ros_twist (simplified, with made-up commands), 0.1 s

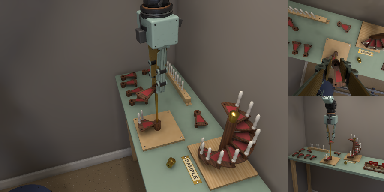R 872 -75 243, 0 0 -100, 11 -99 0, 27. Base. Camera 696 -617 652, 17 76 -63, 96 -27 -7

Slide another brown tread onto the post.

twist: {linear: {x: 0.002, y: 0.000, z: -0.030}, angular: {x: 0.00, y: 0.00, z: 0.00}}
gripper: {position: 0.001}
cmd_vel: {linear: {x: 0.000, y: 0.000}, angular: {z: 0.00}}
